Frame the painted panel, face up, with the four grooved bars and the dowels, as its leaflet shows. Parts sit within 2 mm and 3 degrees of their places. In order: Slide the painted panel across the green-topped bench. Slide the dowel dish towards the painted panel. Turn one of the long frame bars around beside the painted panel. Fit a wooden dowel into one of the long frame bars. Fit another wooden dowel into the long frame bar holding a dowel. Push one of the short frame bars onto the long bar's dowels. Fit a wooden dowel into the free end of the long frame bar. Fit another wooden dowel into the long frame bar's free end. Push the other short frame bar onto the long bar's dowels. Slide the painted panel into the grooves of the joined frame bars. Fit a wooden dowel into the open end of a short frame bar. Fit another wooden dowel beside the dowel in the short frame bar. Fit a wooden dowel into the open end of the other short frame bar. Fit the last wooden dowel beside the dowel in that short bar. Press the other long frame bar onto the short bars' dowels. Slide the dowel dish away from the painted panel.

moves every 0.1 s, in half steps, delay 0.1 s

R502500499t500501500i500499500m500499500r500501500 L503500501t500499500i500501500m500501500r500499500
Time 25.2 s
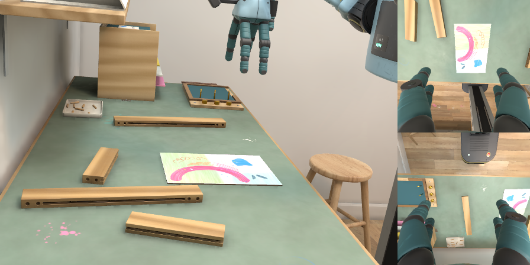C518 R541521580500600500515500401111t519434631i519566631m481566631r481434631e579479645 L523533481500600500485500599112t519566631i519434631m481434631r481566631e592489449

R503514488498484501500t500512500i500488500m500488500r500512500 L513512501500482500500t500488500i500512500m500512500r500488500
R507536466496456500500 L527530502500454500500
R512564441492430501500t500511499i500489499m500489499r500511499 L546556502500424500500t500489500i500511500m500511500r500489500
R516588419491412499500t500511499i500490499m500490499r500510499 L565578505500404500500t500489500i500511500m500511500r500489500
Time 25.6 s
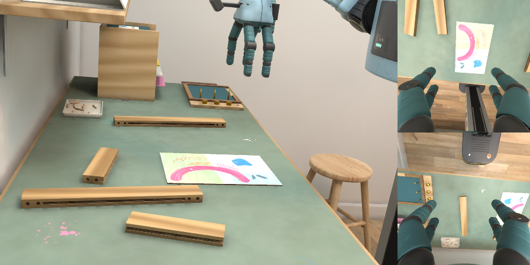C518 R541524577500600499527499404094t519445631i519556632m481556632r481444632e578480645 L525536481500600500473500596095t519555631i519444631m481444631r481556631e593490447

R516608404490406502500t500512500i500489500m500489500r500511500 L580598505500394500500t500489500i500511500m500511500r500489500
R516618395488406503500t500512500i500488500m500488500r500512500 L592614506500392500500t500489500i500511500m500511500r500489500
R518624390487410506500t500506500i500490500m500490500r500510500 L597624508502390499500t500489500i500511500m500511500r500489500
R518628390487412506500t500504500i500495500m500495500r500505500e450548428 L600628510502390499500t500489500i500511500m500511500r500489500e545536457
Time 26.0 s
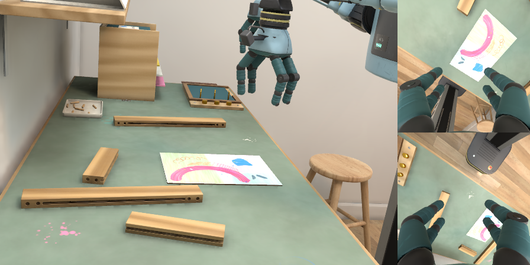C518 R543540562502600494569495428068t519459631i519543631m481543631r481457631e571486638 L537551482499600499426500567070t519542631i519456631m481456631r481544631e599494439

R519630392488414507500i500499500m500499500r500501500 L595626509502390499500t500489500i500511500m500511500r500489500
R518630394488412507500t500509499i500488499m500488499r500512499 L588618508502390499500t500488500i500511500m500511500r500488500
R518626399487412510500t500502500i500498500m500498500r500502500 L573608508502400499500t500488500i500512500m500512500r500488500
R517622408485410511500t500499500 L557594506502414499500t500487499i500512499m500512499r500488499
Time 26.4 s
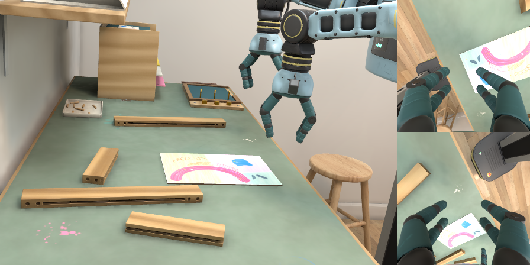C518 R545561545503599490594494468054t519465631i519536631m481536631r481464631e563493626 L551571483499600500401499514043t519528632i519469632m481469632r481531632e606500433

R514610422485418511500 L537570506500440500500t500487499i500513499m500513499r500487499
R512596441487430510500 L521540504499464498500t500494500i500513500m500513500r500487500
R508572462491450508500 Lt500495500i500510500m500510500r500493500
R505544481 L505504502t500497500i500505500m500505500r500495500
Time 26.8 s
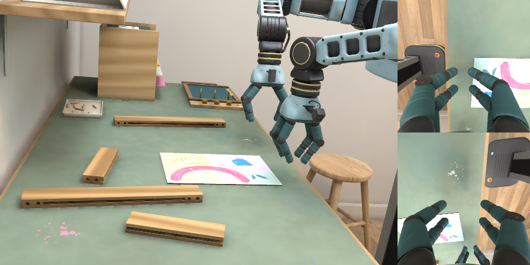C518 R547578533504599484599498511059t519462631i519538631m481538631r481462631e559504615 L557582484500600500402500482015t519515631i519483631m481483631r481516631e608505431

R503520492497486503500 Lt500496499i500506498m500506498r500494498
Lt500488495i500517492m500517492r500482492
Lt500496498i500508497m500508497r500493497
Lt500492497i500513495m500513495r500488495
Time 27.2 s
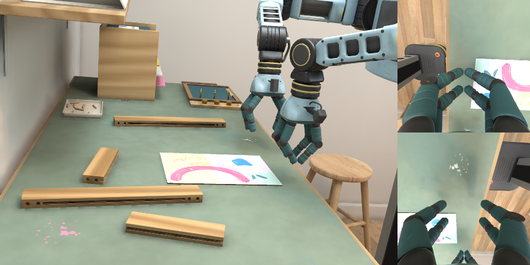C518 R548582531504598483598500520059t519462631i519538631m481538631r481462631e559507613 L557582484500600500402500480001t519509629i519492629m481492629r481509629e608505431

Lt500505502i500494503m500494503r500506503
Li500493503
Lt500504502
R502498504 L502498504
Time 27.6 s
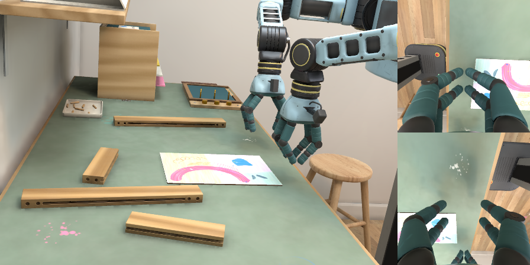C518 R548582531504598483598500520059t519462631i519538631m481538631r481462631e559507613 L557582484500600500402500480004t519511630i519490630m481490630r481511630e608505431

hold
hold
hold
L503498501
B504502500
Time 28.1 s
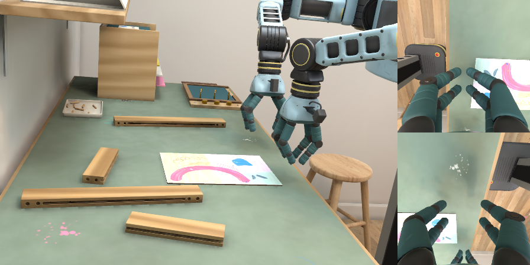C518 R548582531504598483598500520059t519462631i519538631m481538631r481462631e559507613 L557582484500600500402500480007t519512631i519488631m481488631r481512631e608505431

B513507499
B525514497
R497502497 B537521495
B545526495
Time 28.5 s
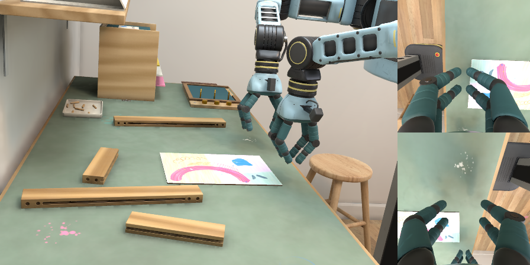C518 R544581529503598483598500519059t519462631i519538631m481538631r481462631e555507610 L553582482500600499402500481007t519512631i519488631m481488631r481512631e603505428

B549528495
R502498499 B548527495
B544524495
B535520495
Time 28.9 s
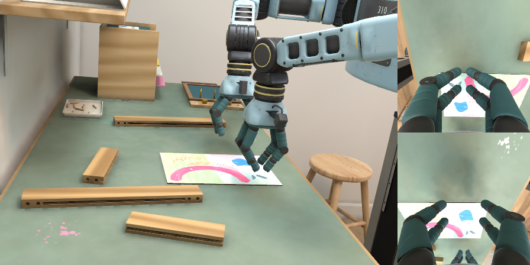C518 R525582516504599483598500518059t519462631i519538631m481538631r481462631e538507598 L533583468501600500402501482007t519512631i519488631m481488631r481512631e583505415

B524514497
B511506499
hold
hold
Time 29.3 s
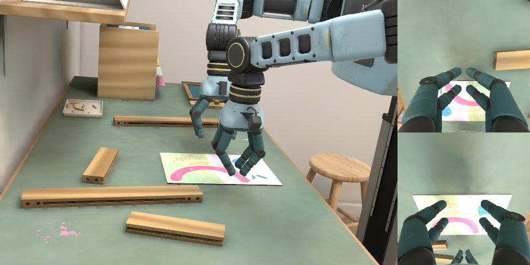C518 R514582509503599483599499517059t519462631i519538631m481538631r481462631e529507592 L523583461501600500401501483007t519512631i519488631m481488631r481512631e572505407

hold
hold
hold
hold
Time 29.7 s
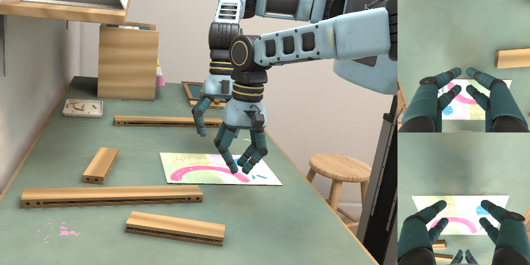C518 R516581510503598483599500517059t519462631i519538631m481538631r481462631e529507592 L524582462500600500401500483007t519512631i519488631m481488631r481512631e573505408

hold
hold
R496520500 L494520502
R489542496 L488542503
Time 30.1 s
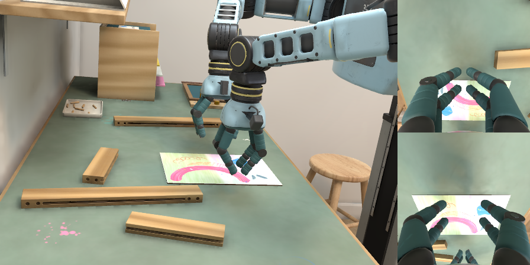C518 R515581510503598483599500517059t519462631i519538631m481538631r481462631e529507591 L524582462500600500401500483007t519512631i519488631m481488631r481512631e573505408

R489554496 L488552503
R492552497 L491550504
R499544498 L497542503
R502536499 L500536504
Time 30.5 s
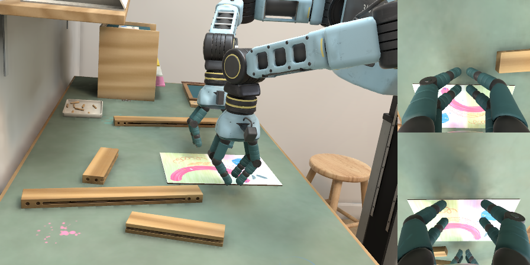C518 R514588509504598483599499517059t519462631i519538631m481538631r481462631e529510589 L522589462501600500401501483007t519512631i519488631m481488631r481512631e570508410

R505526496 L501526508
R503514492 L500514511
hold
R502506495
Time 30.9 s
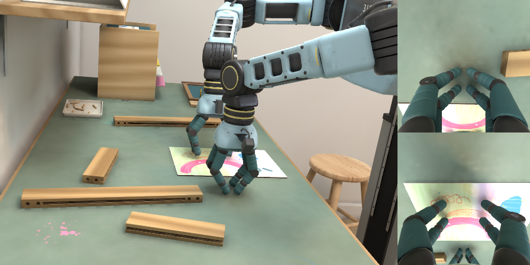C518 R514592508503599483599500517059t519462631i519538631m481538631r481462631e529513588 L521594463500600500401500483007t519512631i519488631m481488631r481512631e569510411

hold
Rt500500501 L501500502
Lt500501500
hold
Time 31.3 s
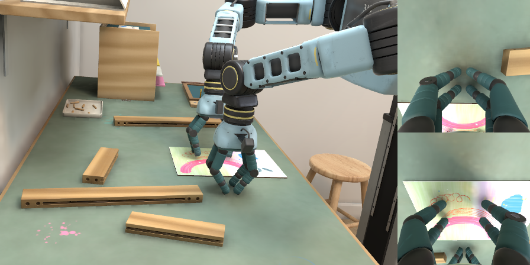C518 R514593508503599484599500517060t519462631i519539631m481538631r481462631e529513587 L521594464500600500401500483007t519512631i519488631m481488631r481512631e568510411

hold
R503494501 L501490502
R504484505i500499501 L502478506
R509474522 L513468525
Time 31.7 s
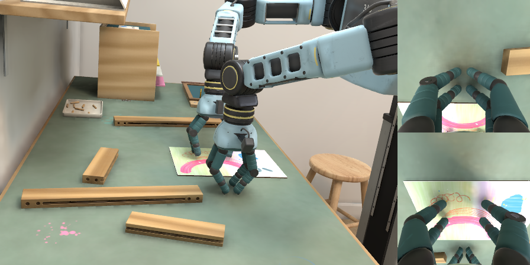C518 R514592508503599483599500517060t519462631i519538631m481538631r481462631e529513587 L521593464500600500401500483008t519512631i519488631m481488631r481512631e568510411

R516468543 L526464545
R523472558 L534474559
R525482563i500500499 L531490558
R523494558 L523500543
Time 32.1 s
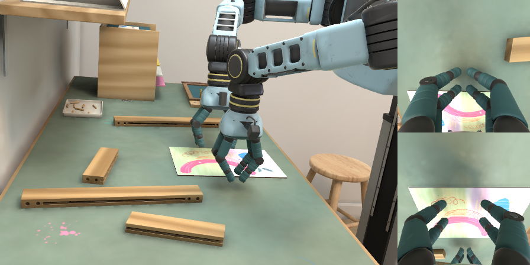C518 R516588513503598483599500517059t519462632i519538632m481538631r481462631e529510593 L525589470500600500401500483008t519512631i519488631m481488631r481512631e568508411

R519504549
R513506531
hold
R505500507500500500500
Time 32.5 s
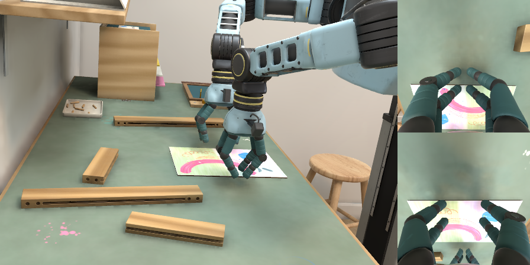C518 R518588521503598483599500517059t519462632i519538631m481538631r481462631e531509601 L527589474500600500401500483008t519512631i519488631m481488631r481512631e566508413

hold
hold
hold
R502510499 L503508501
R502520499 L503518503
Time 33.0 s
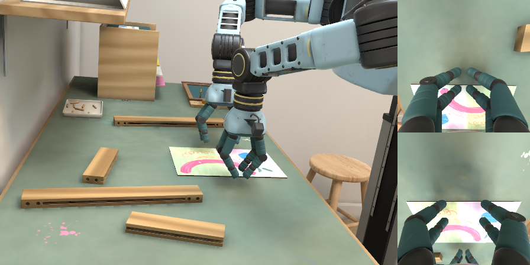C518 R519588521503598483599500517059t519462632i519538631m481538631r481462631e531509602 L527589474500600500401500483008t519512631i519488631m481488631r481512631e566509413

R503528501 L502528506e491506508
R504528500 L502530506
R505520496 L501522508
R505512491 L501512513501502502500
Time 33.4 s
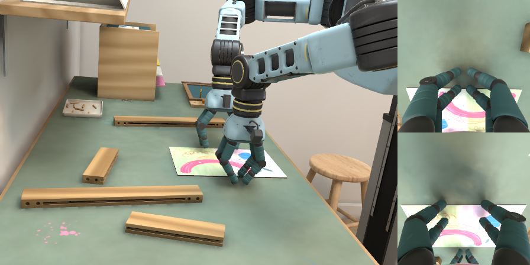C518 R519592521503598483599500517059t519462632i519538631m481538631r481462631e531511601 L527593474500600500401500483008t519512631i519488631m481488631r481512631e565509414

hold
Rt500500499
L502502504500500500500
hold
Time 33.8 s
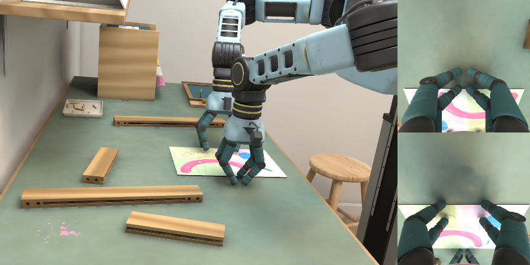C518 R519593520502599483599500517059t519462631i519538631m481538631r481462631e531512600 L527594475500600500401500484008t519512631i519488631m481489631r481512631e564510415

Ri500500501 Lt500499500
Rt499500500
hold
Lm500499501
Rt499500501
Lr500500501
Lm500498501
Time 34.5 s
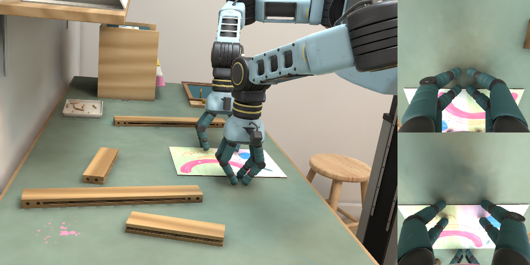C518 R519593520503599483599500517059t519462631i519538631m481538631r481462631e531512599 L527594475500600500401500483007t519511631i519488631m481489631r481512631e564510415

Ri500501500 Lt500501500
L500502504
R499502503 L499502509
R495500509t499500500 L496500517
R490500522 L491500530500498500500
R483500536498496501500 L486500543r500501500
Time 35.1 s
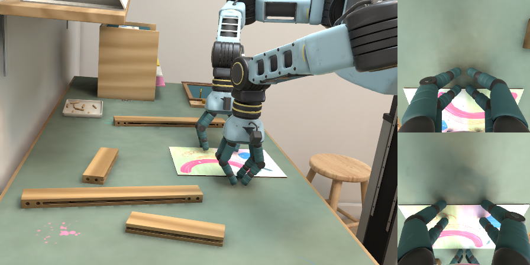C518 R519593520503599483599500517059t519462631i519538631m481538631r481462631e531512600 L526594476500600500401500483008t519512631i519488631m481488631r481511631e563510416

R474500550 L479500559500496500500r500502500
R468500562498494501500 L475500569500494500500
R464500568499494498500e516494543 L472500577501494502500
R463500570499492498500e520494546 L471500580501494502500
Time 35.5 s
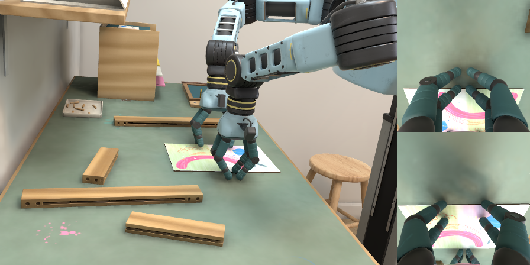C518 R516593526503599483598500518060t518462631i519538631m481538631r481462631e533511605 L524594481500600499402500482008t519512631i519488631m481488631r481511631e558511421

R462500573e519494544 L469500581501494502500
R462502573498494501500t500500499e521496543 L469500581501494502500e460510569
R463502572500494500500 L469500581501494502500e465514570
R463500570500494500500 L471500580503494501500r500502501e466508573
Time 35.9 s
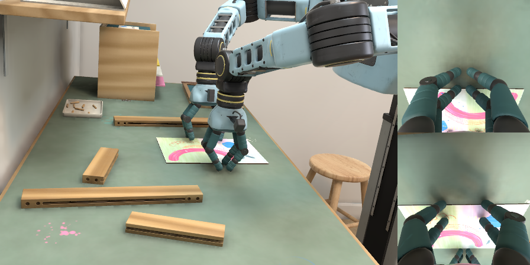C518 R509593538504598483598500522060t518462631i519539631m481538631r481462631e536510613 L519594494500600499402500478008t519512631i519488631m481488631r481512631e552513431

R465500565500494500500 L472500573503494501500
R472500556498494501500i500499501 L477500564
R479500542t500500501 L484500548501496502500
R486500528 L489500535
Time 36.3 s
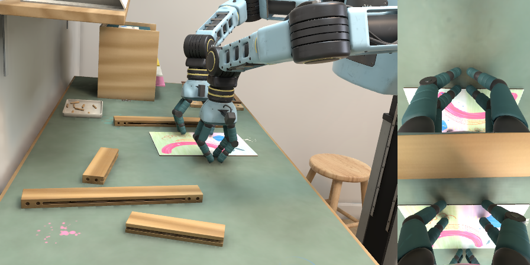C518 R503593549505598483597500525060t519462630i519539631m481538631r481462631e539510618 L514594505500600500403500475008t519512631i519488631m481488631r481512631e547513441

hold
Rt499499500i500498500
R500502500 Lr500501500
L500500504
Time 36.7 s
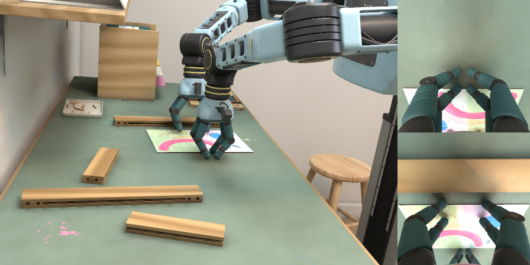C518 R501593553505598483597500526060t519462631i519539632m481538631r481462631e540510620 L513594509500600499403500474008t519512631i519488631m481488631r481512631e546514445

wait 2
R501500502i500498499 L502498499
R499494507 L504494494
R499476509 L503476492m500498500r500500501
R501454506 L503454492m500499500r500499500
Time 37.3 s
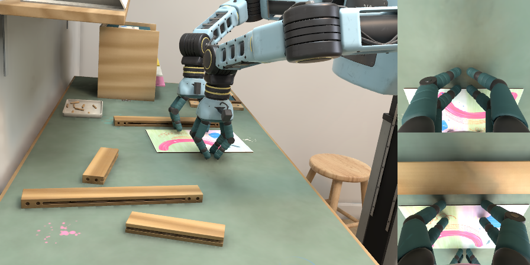C518 R501593553505598483597500526059t518462631i519537631m481538631r481462631e540510620 L513594509500600500403500474008t519512631i519488631m481487631r481513631e546514445

R503436503t501500500i500501500 L502436495
R502432499 L504434498m500501499
R504450498 L504450498m500501500
R502472499
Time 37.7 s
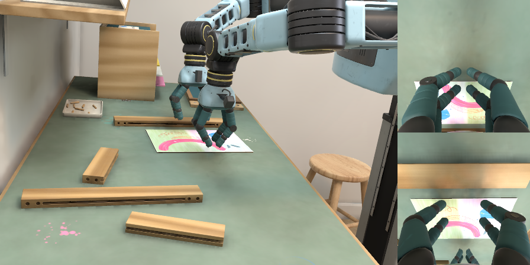C518 R501584554504598483597500526059t519462631i519537631m481538631r481462631e542507622 L513585508499600500403499474008t519512631i519488631m481487631r481512631e546510442

hold
L502496499
hold
hold
hold
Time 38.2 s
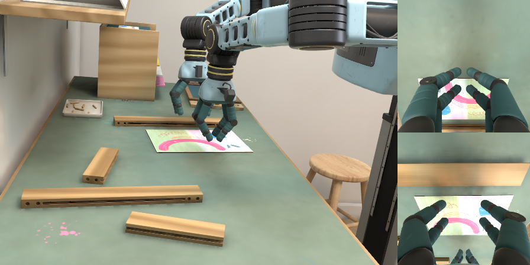C518 R501582554504598483597500526059t519462631i519538631m481538631r481462631e542506623 L513582508499600500403499474008t519512631i519488631m481488631r481512631e547508442

hold
R503498497 L503500497
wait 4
Rt500497500i500504500m500503500r500497500
Rt500483500i500518500m500518500r500482500
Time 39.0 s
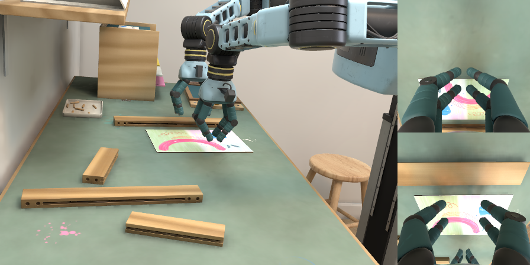C518 R501582554504598483597500526059t519462631i519538631m481538631r481462631e542506623 L513582508499600500403499474008t519512631i519488631m481488631r481512631e547508442

Rt500465495i500539494m500539494r500462494
Rt500453485i500545487m500549484r500451484
Rt500464484i500540482m500540481r500460481
Rt500479486r500476485
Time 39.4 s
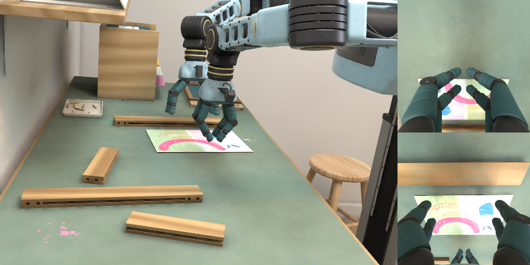C518 R501582554504598483597500526111t519427627i519570627m481571628r481429628e542506623 L513582508499600500403499474008t519512631i519488631m481488631r481512631e547508442

hold
hold
hold
R472486510503476516500t500499500i500499500m500501499r500501501 L486494482500468500500t500512500i500488500m500488500r500512500
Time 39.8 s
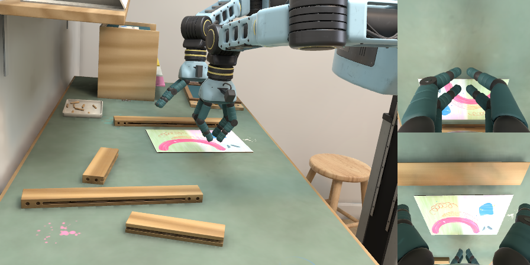C518 R501582554504598483597500526111t519407614i519594614m481592614r481406613e542506623 L513582508499600500403499474008t519512631i519488631m481488631r481512631e547508442

R437476520504454535500i500499500 L467490464500434500500t500524500i500476500m500476500r500524500
R394472537508430553500 L443488444500402500500t500524500i500475500m500475500r500525500
R362478548512418563500 L425490427502388499500
R340488558517416565500e494498492 L414492415500382500500
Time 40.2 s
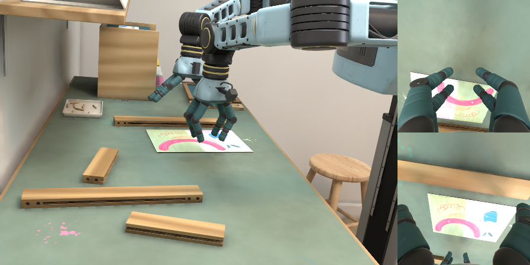C518 R493579556494599484589512543111t519406614i519590616m481592614r481406613e542505623 L509581504500600500413500450047t519533631i519470631m481469632r481531632e547508440

R329496562523418564500i500504497 L406496408500380500500
R325502564529422562500 L405500406498378501500
R323506565533426562500 L409504410499378503500
R329508562538428562500 L423508422499384503500
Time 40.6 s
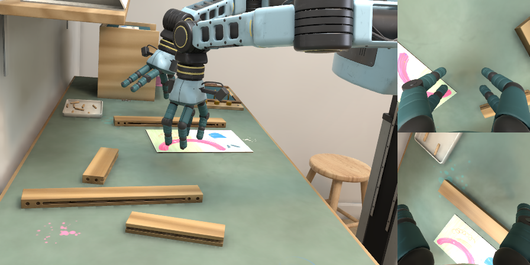C518 R467578566469594485554531579111t519406614i519593614m481592614r481406614e541506621 L495581491501600500461500408061t519539631i519461631m481461631r481539631e548509438

R336512559541432561500 L438510437499396503500
R357514552544436557500 L461508460499426503500
R380516545545444555500
R408516535540452548500 L494500492
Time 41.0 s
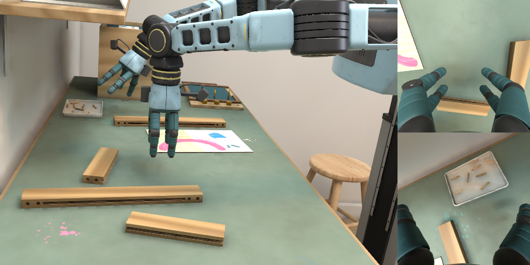C518 R440580575447584486511523597111t519406614i519594613m481592614r481406614e536511613 L484582480501600500518500402061t519539631i519461631m481461631r481539631e547511440

R431516527535462542500
R458512518525476528500
hold
hold
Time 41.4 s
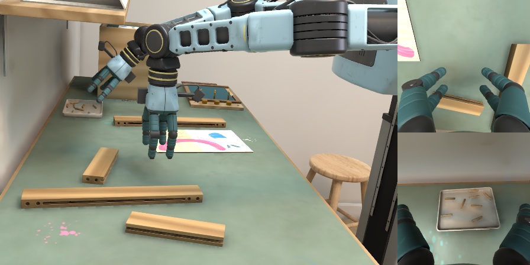C518 R426582580432573488485503599111t519406614i519594613m481592614r481406614e534517607 L482582479500600500525500403061t519539631i519461631m481461631r481539631e547511440

hold
hold
hold
hold
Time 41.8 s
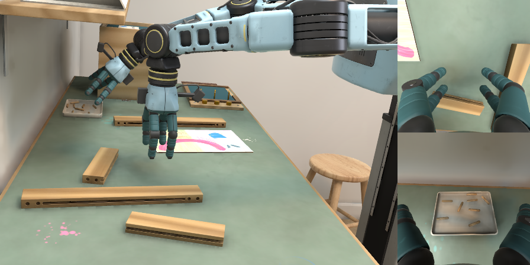C518 R425583581430571489483499599111t519406614i519594613m481592614r481406614e534518606 L482582479500600500525500403061t519539631i519461631m481461631r481539631e547511440

hold
hold
R504496498
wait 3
R504514498500498500500
R502530499
R502542499
R502542499
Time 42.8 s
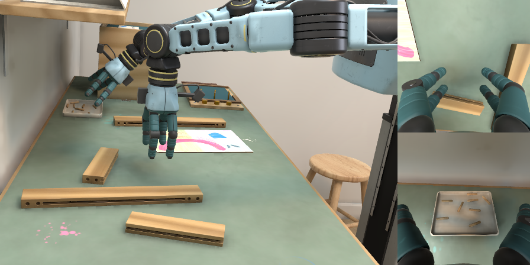C518 R425585580430571488483500598111t519406614i519594613m481592614r481406614e533519605 L483582479500600500525500403061t519539631i519461631m481461631r481539631e547511441

R504538498
R504530500
R506522499
hold
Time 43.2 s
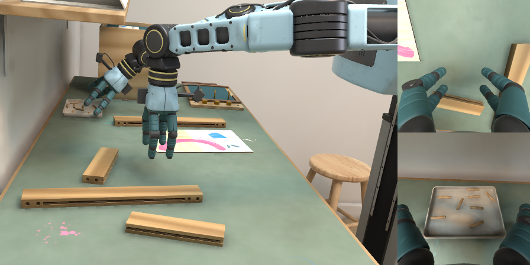C518 R425591580431571488482500598111t519406614i519594613m481592614r481406614e533523601 L482582479500600500525500403061t519539631i519461631m481461631r481539631e547511441

hold
hold
hold
Rt500506504i500494505m500493505r500506504
Rt500513508i500487509m500487509r500513508
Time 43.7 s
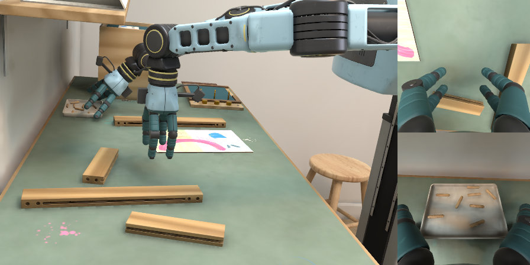C518 R425593581430571488482500598111t519406614i519594613m481592614r481406614e533525601 L482582479500600500525500403061t519539631i519461631m481461631r481539631e547511440

Rm500487509
Rt500510506i500489506m500501499r500511507
Rt500504503i500497501r500498499
Rt500503502i500498501r500497498
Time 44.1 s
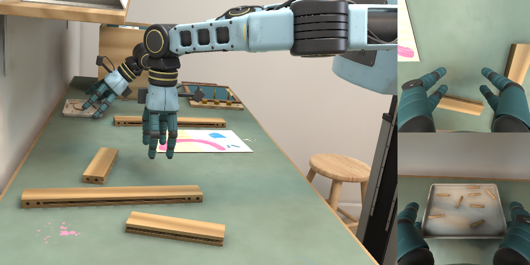C518 R425593581430571488482500598111t519418621i519583621m481586619r481415619e533525601 L483582479500600500525500403061t519539631i519461631m481461631r481539631e547511441

Rt500502501i500496502m500497502r500502501
Rt500505502i500491505m500493505r500509505
Ri500491505m500493505
Rt500504502i500492504m500492505r500509505
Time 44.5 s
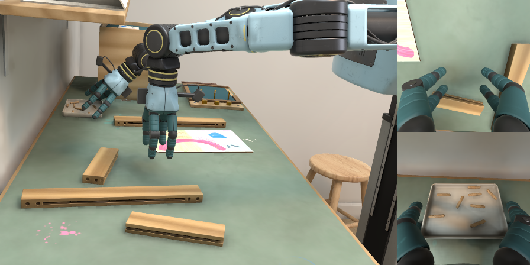C518 R425593581430571488482500598111t519424625i519577624m481587618r481415620e533525601 L482582479500600500525500403061t519539631i519461631m481461631r481539631e547511441

hold
hold
hold
Rt500495498i500508496m500490506r500506504
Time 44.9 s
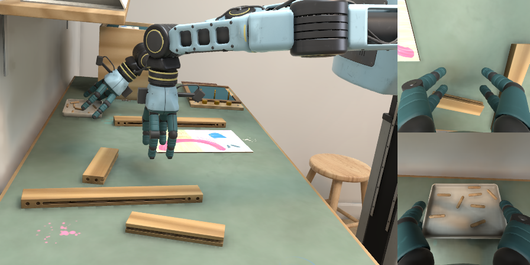C518 R425593581431571488482500598111t519428627i519569628m481586619r481417620e533524601 L483582479500600500525500403061t519539631i519461631m481461631r481539631e547511441

Rm500488507r500508505
Rm500486508r500509506
Rm500485508r500511507
Rm500484509r500513508
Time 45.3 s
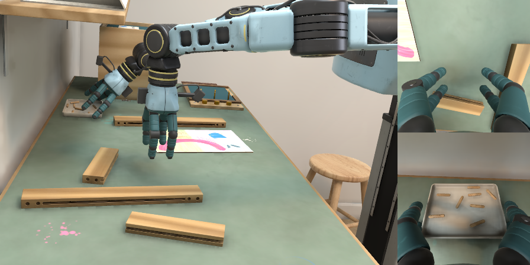C518 R425593581430571488483499598111t519423625i519576625m481585619r481416620e533524601 L483582479500600500525500403061t519539631i519461631m481461631r481539631e547511441

Rm500483509r500514508
Rm500481510r500516509
R506500498m500480510r500517509
R511498500498498501500m500478511r500519510
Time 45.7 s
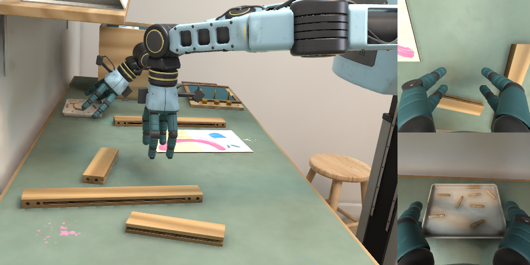C518 R425593581431571488483499598111t519423625i519577624m481584620r481416620e533524601 L483582479500600500525500403061t519539631i519461631m481461631r481539631e547511441

R518500501m500477512r500520510
R531500506m500476512r500521510
R541500511m500474512r500523511
R555500516m500473512r500524511
